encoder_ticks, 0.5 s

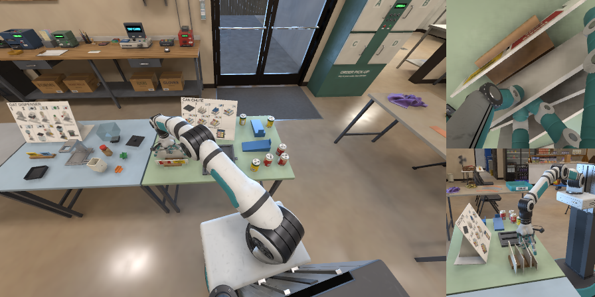R joints -28 68 49 0 64 41, 696 344 104, 0 0 -100, 98 -21 0, 2, tips 0 -7 146, 95 -31 142, 6 8 147, -6 8 147, -95 -31 142. Torso joints 718. Base. Camera 18 170 879, 61 -16 -77, -26 -97 0
1725,2818,2602,2048,2772,2512,2,0,-7,146,95,-31,142,6,8,147,-6,8,147,-95,-31,142,718,0,0,2048

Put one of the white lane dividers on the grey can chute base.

1767,2672,2788,2043,2727,2322,7,0,13,132,90,-29,144,-6,-7,135,6,-9,134,-89,-29,145,718,0,0,2048
